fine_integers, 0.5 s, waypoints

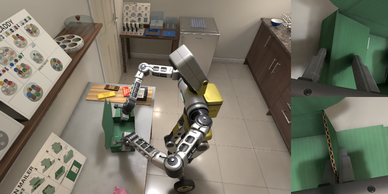R 543 -83 18, 47 3 -88, 6 -100 0, 2. L 520 154 80, 38 -38 -85, -10 -93 37, 46. Base. Camera 416 799 1156, -6 -70 -71, -100 9 0
54312,-8332,1830,-30339,-859,-7503,229,52023,15365,8050,26954,-294,5589,4580,0,0,0

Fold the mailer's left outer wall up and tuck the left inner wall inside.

54233,-8180,1435,-30332,-985,-7503,22,51725,15511,4483,30208,771,6209,3460,-3,4,2
